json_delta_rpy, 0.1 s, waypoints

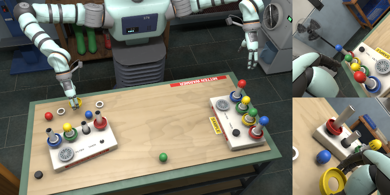R 493 -364 934, 0 1 -100, 100 10 0, 49, tips 13 7 105, 20 68 106, 5 69 105. L 553 360 1112, 0 0 -100, -100 0 0, 81, tips 13 10 103, 18 -89 104, 3 -90 105. Base. Camera 1205 -187 1806, -61 12 -79, 20 98 0

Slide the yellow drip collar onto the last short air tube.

{"right": {"position": {"x": 22.3, "y": 5.6, "z": 17.9}, "rotation": {"roll": -0.2, "pitch": 0.1, "yaw": -0.3}, "grip": 0.43, "thumb": {"thumb_x": 1.0, "thumb_y": 13.4, "thumb_z": -1.1}, "index": {"index_x": -0.9, "index_y": -7.2, "index_z": -0.9}, "middle": {"middle_x": 0.0, "middle_y": -6.3, "middle_z": -1.0}}, "left": {"position": {"x": 0.5, "y": -0.6, "z": 0.4}}}
